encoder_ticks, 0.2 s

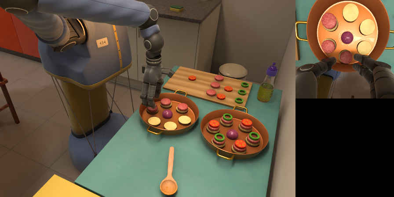R joints 135 37 -123 129 -66 24 -107, 590 -174 71, 0 0 -100, 23 -97 0, 48, tips 0 -36 176, 15 35 178, -15 35 178. Torso joints 447. Base. Camera 1136 -894 729, -51 63 -59, 78 62 0
3584,2470,646,3514,1303,2325,834,48,0,-36,176,15,35,178,-15,35,178,447,0,0,2048

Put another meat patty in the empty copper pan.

3589,2430,664,3474,1304,2358,893,49,0,-36,176,15,34,178,-15,34,178,448,0,0,2048
